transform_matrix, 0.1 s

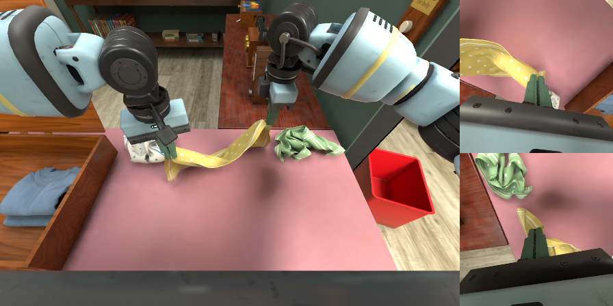R 557 -108 203, 1 1 -100, -100 -4 -1, 2. L 446 135 202, 1 -1 -100, -31 95 -1, 2. Base. Head 0 52. Camera 183 0 538, 62 0 -79, 0 -100 0
right matrix: 0.041 -0.999 0.008 0.557 -0.999 -0.041 0.013 -0.108 -0.013 -0.009 -1.000 0.203; gripper: 0.002
left matrix: -0.952 -0.307 0.007 0.446 -0.307 0.952 -0.010 0.135 -0.003 -0.011 -1.000 0.202; gripper: 0.002
base: 0.000 0.000 0.000
head: 0.000 0.908

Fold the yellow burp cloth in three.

right matrix: 0.033 -0.999 -0.001 0.536 -0.999 -0.033 0.013 -0.115 -0.013 0.000 -1.000 0.231; gripper: 0.000
left matrix: -0.967 -0.256 0.002 0.443 -0.256 0.967 -0.009 0.137 0.001 -0.009 -1.000 0.228; gripper: 0.003
